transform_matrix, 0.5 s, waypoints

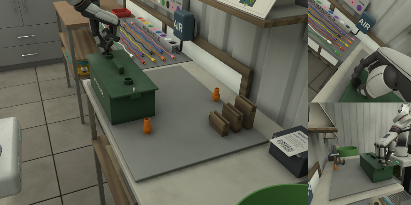R 540 391 162, 0 0 -100, 99 14 0, 0, tips 5 54 176, 39 82 178, 9 63 99, -14 59 88, -31 58 79. Base. Camera 321 -763 612, 30 80 -52, 94 -35 0
matrix: -0.137 0.991 -0.002 0.540 0.991 0.137 -0.004 0.391 -0.003 -0.003 -1.000 0.162; gripper: 0.000; thumb: 0.005 0.054 0.176; index: 0.039 0.082 0.178; middle: 0.009 0.063 0.099; ring: -0.014 0.059 0.088; little: -0.031 0.058 0.079
base: 0.000 0.000 0.000

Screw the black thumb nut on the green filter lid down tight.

matrix: -0.137 0.991 -0.003 0.540 0.991 0.137 -0.004 0.390 -0.004 -0.003 -1.000 0.161; thumb: 0.019 0.056 0.175; index: 0.030 0.077 0.176; ring: -0.014 0.059 0.089; little: -0.030 0.058 0.079
